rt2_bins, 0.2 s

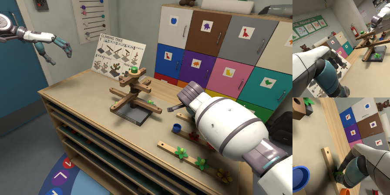R 902 -260 60, 18 -47 -86, 93 37 0, 0, tips 22 41 153, 25 70 155, 9 54 88. L 747 488 243, 30 -29 -91, -66 62 -42, 74, tips 22 -11 153, 34 -105 155, 9 -105 155. Base. Camera 277 -255 572, 73 34 -59, 46 -88 7

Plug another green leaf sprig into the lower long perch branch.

0 128 128 128 128 128 128 255 128 128 128 128 128 128 128 128 126 128 128 128 128 128 128 97 128 128 128 128 128 128 128 128 128 128 128 128
